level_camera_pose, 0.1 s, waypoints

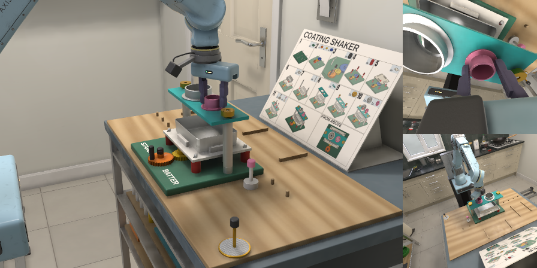R 3 326 1013, 0 100 0, 81 0 -58, 42. Camera 1367, -1 38 93, 100 2 0
R501581503500600500581500442042

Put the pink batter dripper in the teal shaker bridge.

R501581503500600500581500441049
